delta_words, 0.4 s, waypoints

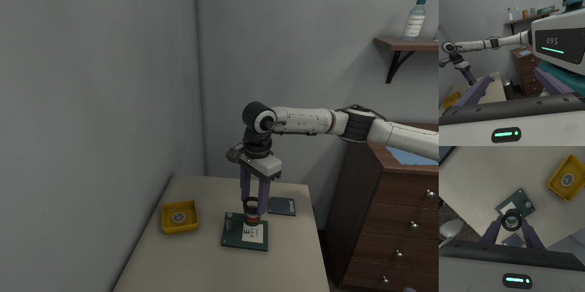R 85 498 532, 0 100 0, -58 0 82, 55. L 287 328 143, 36 22 90, 92 8 -39, 128. Camera 1448, -1 51 86, 100 2 0

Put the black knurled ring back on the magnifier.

R left 1 down 5 tipright 1 close 10 L right 0
